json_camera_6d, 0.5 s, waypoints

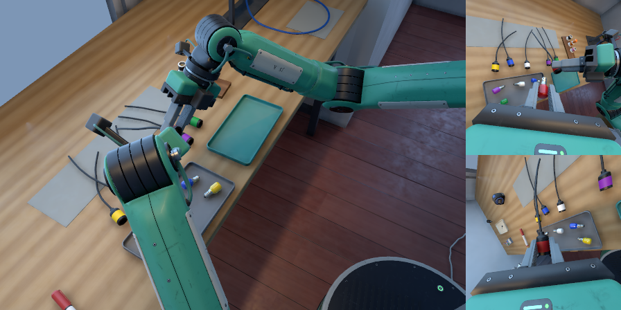R -126 -55 772, -47 78 40, 61 -4 79, 25. L -129 1 671, -7 -8 99, 75 -66 0, 21. Camera 1578, 0 -61 -80
{"right": {"position": [-0.126, -0.055, 0.772], "rotation": [-0.636, -0.619, 0.461, 0.609, -0.036, 0.792], "gripper": 0.025}, "left": {"position": [-0.129, 0.001, 0.671], "rotation": [-0.660, -0.743, -0.108, 0.747, -0.665, 0.002], "gripper": 0.021}}

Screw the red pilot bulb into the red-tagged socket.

{"right": {"position": [-0.180, -0.036, 0.749], "rotation": [-0.396, -0.603, 0.692, 0.697, 0.294, 0.655], "gripper": 0.013}, "left": {"position": [-0.144, -0.013, 0.676], "rotation": [-0.808, -0.577, -0.120, 0.568, -0.817, 0.101], "gripper": 0.017}}
